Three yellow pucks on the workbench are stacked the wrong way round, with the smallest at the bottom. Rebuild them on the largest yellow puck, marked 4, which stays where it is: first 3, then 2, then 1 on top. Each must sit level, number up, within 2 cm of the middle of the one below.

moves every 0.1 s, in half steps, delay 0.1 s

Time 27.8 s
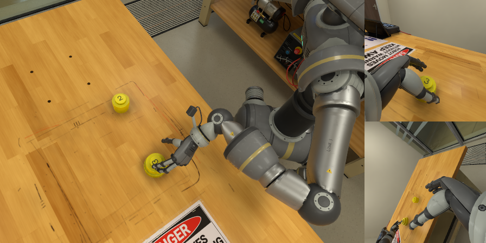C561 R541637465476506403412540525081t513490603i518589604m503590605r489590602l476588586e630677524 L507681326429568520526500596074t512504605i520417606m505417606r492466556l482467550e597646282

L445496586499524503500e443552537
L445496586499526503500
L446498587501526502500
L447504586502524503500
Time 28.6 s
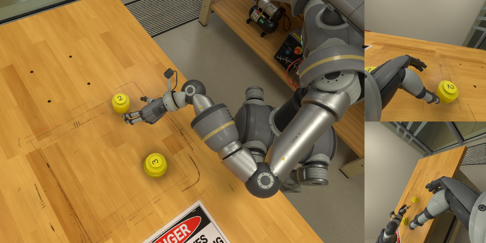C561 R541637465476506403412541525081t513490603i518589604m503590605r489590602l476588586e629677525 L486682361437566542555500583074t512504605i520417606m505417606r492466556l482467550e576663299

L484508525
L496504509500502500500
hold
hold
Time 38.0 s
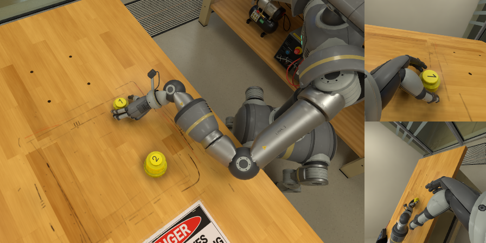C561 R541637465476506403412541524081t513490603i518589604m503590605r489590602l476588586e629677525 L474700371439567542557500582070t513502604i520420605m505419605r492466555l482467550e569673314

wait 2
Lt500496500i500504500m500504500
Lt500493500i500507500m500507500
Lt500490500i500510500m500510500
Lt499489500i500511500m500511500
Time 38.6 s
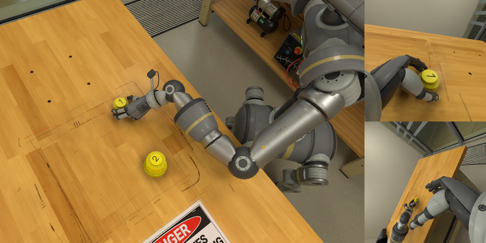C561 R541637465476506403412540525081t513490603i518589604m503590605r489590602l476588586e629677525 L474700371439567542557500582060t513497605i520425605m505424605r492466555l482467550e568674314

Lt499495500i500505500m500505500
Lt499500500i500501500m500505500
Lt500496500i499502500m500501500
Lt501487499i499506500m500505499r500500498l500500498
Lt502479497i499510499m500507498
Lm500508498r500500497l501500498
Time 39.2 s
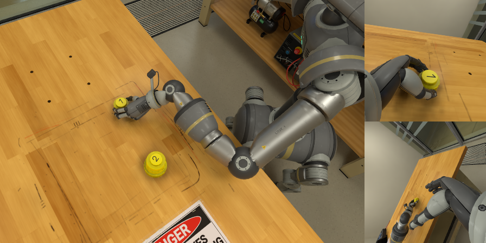C561 R541637465476506403412541524081t513490603i518589604m503590605r489590602l476588586e629677525 L474700371439567542557500582047t513491605i520431605m505431605r492466554l482467549e568674314

L500490500t501479497i499512499m500510498l501499498
L500472500r499500498
L501448497r499500498l500500498
L505430493500498500500r500500498l500500498e491472489
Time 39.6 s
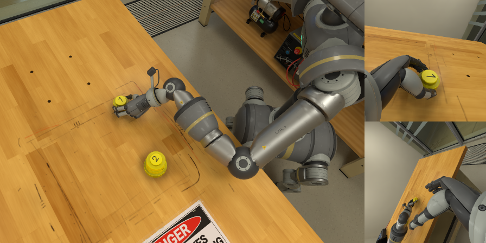C561 R541637465476506403412541524081t513490603i518589604m503590605r489590602l476588586e629677525 L474695371439567542557500582046t512490604i520432606m505432605r492466552l483467547e568673314

L514420481500492500500e496466480
L526424460500486500500t502479497r500499498l500500498e506468469
L539444442500484500500e520474457
L546468426500482500500e535478448
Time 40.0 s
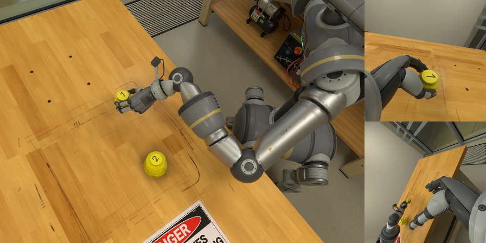C561 R541637465476506403412541524081t513490603i518589604m503590605r489590602l476588586e630677524 L479679365436567538551500586046t512490604i520432606m505432605r492466549l482467545e568666310

L549486420500480500500i499511498r500499498l500499499e545478445
L551492419500480500500
L553496418500480500500
L552496416500480500500
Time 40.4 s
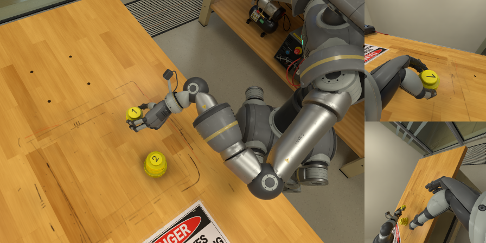C561 R541637465476506403412540524081t513490603i518589604m503590605r489590602l476588586e630677524 L490676347431567528537500593046t512490605i520432605m505432605r492464547l482466543e577661298

L552496416500482500500
L551496419502482499500
L548498425502484499500
L541504434499490498500
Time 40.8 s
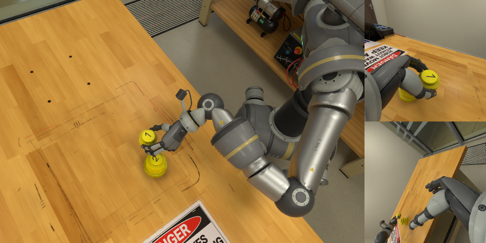C561 R541637465476506403412540524081t513490603i518589604m503590605r489590602l476588586e630677524 L501675328427566518524499597046t512490605i520432605m505432605r492464547l482466543e590653286

L531514449499494498500
L519524469
L510522485
L503510494
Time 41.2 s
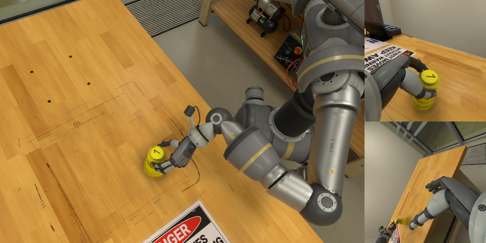C561 R541637465476506403412541524081t513490603i518589604m503590605r489590602l476588586e630677524 L507679318427567515520499598046t512490605i520432605m505432605r492464547l482466543e599643280

hold
hold
L497508502498500497500
L495514503499500494500
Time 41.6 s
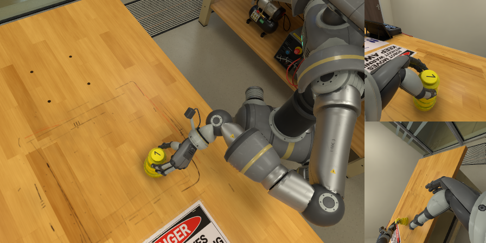C561 R541637465476506403412540524081t513490603i518589604m503590605r489590602l476588586e630677524 L507679318428567515520499598046t512490605i520432605m505432605r492464547l482466543e600643280

L497516502
L500516500
L500516500
L500514500
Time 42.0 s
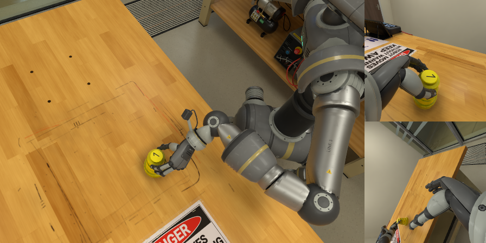C561 R541637465476506403412540524081t513490603i518589604m503590605r489590602l476588586e630677524 L507683318429569515520499598046t512490605i520432605m505432605r492464547l482466543e599645281

hold
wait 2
Lt502484498i499508499m500507499l500499500
L500502500t500495500i500503500m500502500
Lt500501500i500499500m500499500l500501500
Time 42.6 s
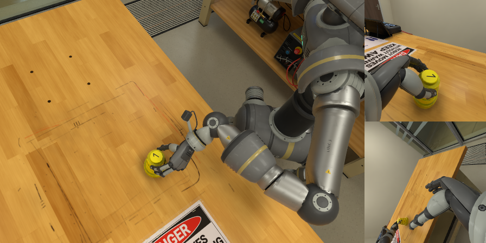C561 R541637465476506403412541524081t513490603i518589604m503590605r489590602l476588586e630677524 L507684318429569515520499598046t513491605i520432605m505432605r492464547l482466543e599646281

Ll500501500
Li500499500m500499500
Lt499500500i500499500m500499500
Lt499503500i500497500m500497500
Lt499507500i500494500m500494500r500500501l501500501
Lt500509500i499491500m500491500r500501503l501501503
Lt500508500i499491500m500491500
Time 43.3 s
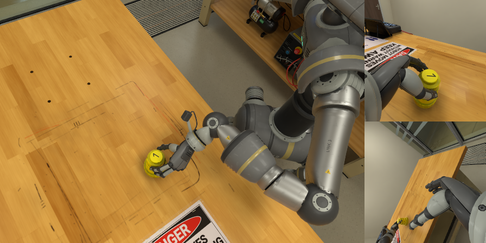C561 R541637465476506403412541524081t513490603i518589604m503590605r489590602l476588586e630677524 L507684318429569515520499598055t513495605i521427605m506428605r492464547l482466543e599646281

Lr500501505l500501505
Lr500501504
L503498501r500501504
L509480500r500500502
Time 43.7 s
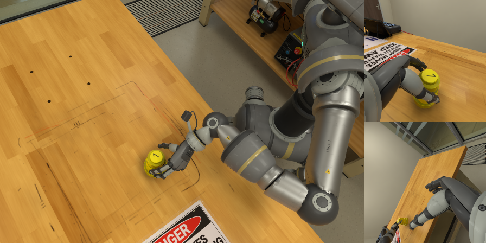C561 R541637465476506403412540524081t513490603i518589604m503590605r489590602l476588586e630677524 L507684318429569515520499598072t513503605i520419605m506419605r492466553l482468548e599646281

L519460496r500500502l500500501
L536440491
L551430490
L560436489
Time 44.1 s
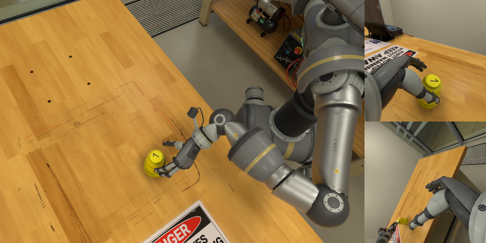C561 R541637465476506403412541524081t513490603i518589604m503590605r489590602l476588586e630677524 L511676317429569515520499598072t513503605i520419605m506419605r492466555l482468550e602638279

L560446489e559416490
L549458489e553434496
L536470491e541452500
L520484496e523474501
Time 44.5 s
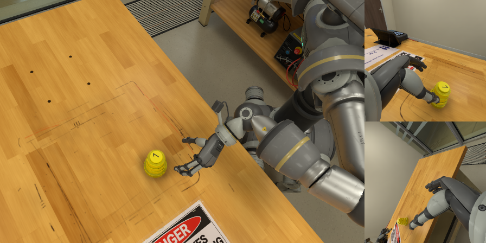C561 R541637465476505403412540524081t513490603i518589604m503590605r489590602l476588586e630677524 L524664315429569515520499598072t513503605i520419605m506419605r492466555l482468550e614620277

Le507492501
hold
hold
hold
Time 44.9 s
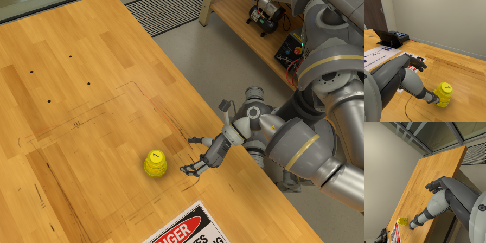C561 R541638465476506403412541524081t513490603i518589604m503590605r489590602l476588586e630677524 L526662314429569515520499598072t513503605i520419605m506419605r492466555l482468550e617617277

L500500500
hold
hold
hold
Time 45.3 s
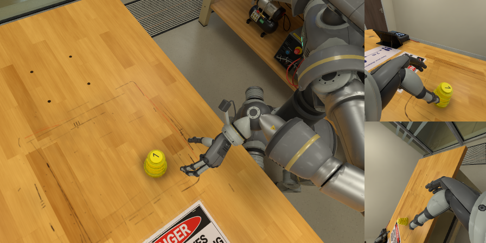C561 R541637465476506403412541524081t513490603i518589604m503590605r489590602l476588586e630677524 L526662314429569515520499598072t513503605i520419605m506419605r492466555l482468550e617617277

hold
hold
hold
hold
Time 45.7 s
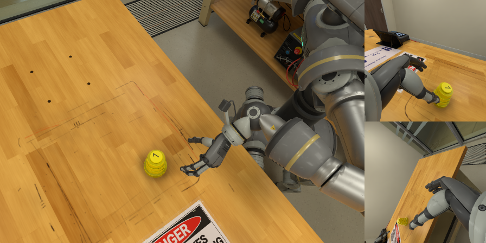C561 R541637465476506403412541524081t513490603i518589604m503590605r489590602l476588586e630677524 L526662314429569515520499598072t513503605i520419605m506419605r492466555l482468550e617617277

done
